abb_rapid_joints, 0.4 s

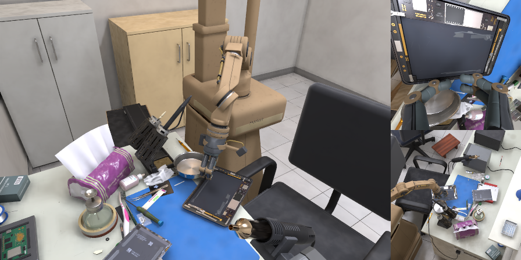R joints 42 57 61 -23 52 -1, 397 -342 789, 16 -29 -94, 62 -72 32, 12, tips 0 -14 108, 10 13 109, -10 13 109. Torso joints 335. Camera 893 -658 1337, -73 40 -55, 49 87 0
MoveAbsJ [42.4,57.1,60.6,-22.8,51.9,-0.6], vmax, fine, tool0;
g_MoveTo 12.3;
Set_thumb [0.0,-14.1,108.4];
Set_index [9.7,12.6,108.9];
Set_middle [-9.7,12.7,109.2];
Set_torso [334.9];

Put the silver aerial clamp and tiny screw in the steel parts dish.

MoveAbsJ [42.9,57.2,57.5,-21.0,69.1,-24.8], vmax, fine, tool0;
Set_thumb [0.0,-14.2,108.7];
Set_index [9.7,12.2,108.8];
Set_middle [-9.7,12.7,109.1];
